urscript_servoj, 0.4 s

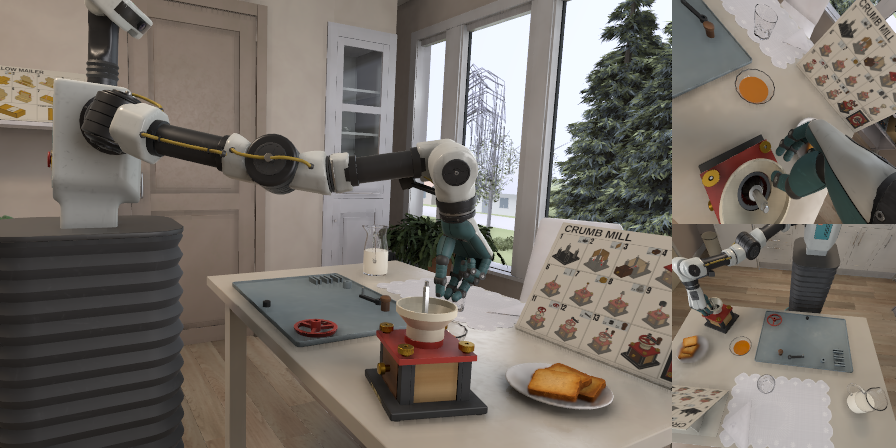R joints 70 38 28 28 -88 -45, 525 -587 928, -32 -4 -95, 92 22 -32, 21, tips 15 29 124, 24 65 125, 6 65 125, -10 41 64, -22 40 58. Torso joints 327. Base. Camera -38 -1205 1143, 47 87 -12, 88 -47 3
servoj([1.2248, 0.6666, 0.4875, 0.4881, -1.5318, -0.7894])
rq_move(199)
set_thumb([0.015, 0.029, 0.124])
set_index([0.024, 0.065, 0.125])
set_middle([0.006, 0.065, 0.125])
set_ring([-0.010, 0.041, 0.064])
set_little([-0.022, 0.040, 0.058])
set_torso([0.327])
set_base([0.000, 0.000, 0.0000])

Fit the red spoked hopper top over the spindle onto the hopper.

servoj([1.2084, 0.6679, 0.5131, 0.4970, -1.5430, -0.7800])
set_ring([-0.010, 0.040, 0.066])
set_little([-0.021, 0.039, 0.059])
set_base([0.000, 0.000, -0.0001])
